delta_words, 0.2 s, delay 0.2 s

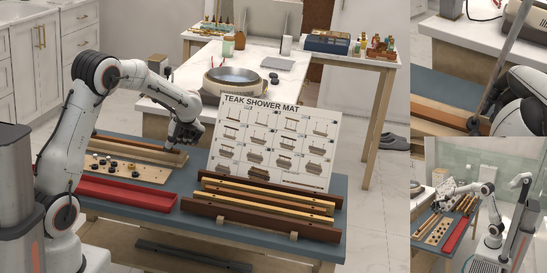R -64 799 1667, -31 94 12, 36 0 93, 16, tips 25 40 154, 24 93 157, 9 62 104, -14 56 91, -30 55 83. Base. Camera 856, 3 41 91, 100 -7 0

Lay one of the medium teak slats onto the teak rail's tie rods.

R right 3 up 17 near 46 tipaway 0t500500500i500500500m499500501r500501503l500500502 B500500500
